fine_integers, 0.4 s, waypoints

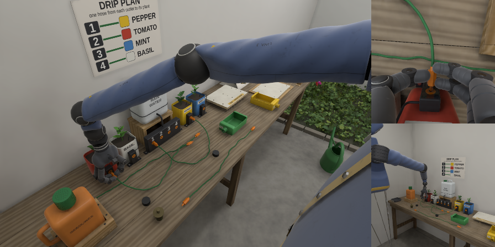R 836 169 799, -10 -1 -99, -13 99 0, 5, tips 0 -16 159, 15 8 161, -15 14 161. Base. Camera 166 292 1566, 61 -51 -61, -65 -76 -2
83574,16902,79925,2033,-30311,85,486,0,-1647,15875,1517,805,16094,-1517,1373,16064,0,0,0

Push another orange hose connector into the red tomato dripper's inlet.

85026,16916,80087,2020,-30353,100,0,0,647,14379,1517,-1167,14813,-1517,-497,14864,6,1,-1
